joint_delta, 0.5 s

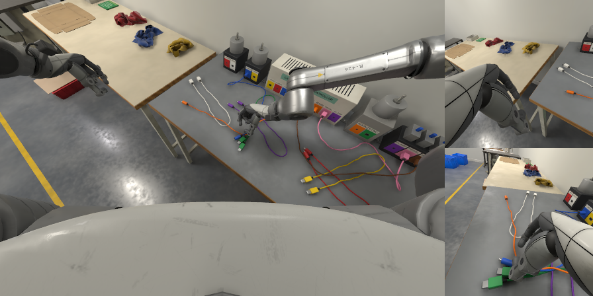R joints 83 64 -101 120 -128 24 -102, 478 -85 886, -20 36 -91, 89 47 -1, 10, tips 17 32 122, 18 70 123, 7 47 80, -11 43 71. L joints 91 107 -99 117 -94 36 -124, 531 388 1049, 9 -33 -94, -97 -26 0, 13, tips 16 -30 122, 18 -71 124, 6 -47 80, -11 -43 71. Torso joints 712. Base. Head 0 62. Camera 118 0 1391, 47 0 -88, 0 -100 0

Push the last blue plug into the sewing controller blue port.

R379407591503364604572499t499500500i499500500m500500501r500500501 L500500500500500500500501t500501500i500501500m500500500r500500500 B500500500
